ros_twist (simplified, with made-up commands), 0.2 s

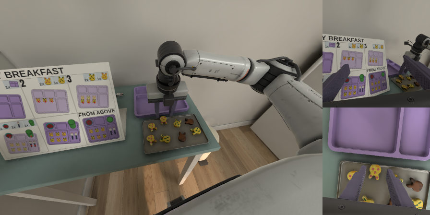R 440 -148 910, 20 -3 -98, -19 -98 -1, 48. L 323 298 1104, 71 -70 -6, -64 -68 34, 128. Base. Head -20 45. Camera 146 -28 1263, 67 -24 -71, -34 -94 0

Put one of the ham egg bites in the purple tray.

right_twist: {linear: {x: -0.009, y: 0.001, z: -0.003}, angular: {x: 0.01, y: -0.01, z: -0.02}}
right_gripper: {position: 0.048}
left_twist: {linear: {x: 0.000, y: 0.000, z: 0.000}, angular: {x: 0.00, y: 0.00, z: 0.00}}
left_gripper: {position: 0.128}
cmd_vel: {linear: {x: 0.000, y: 0.000}, angular: {z: 0.00}}
head: {pan: 0.00, tilt: 0.00}
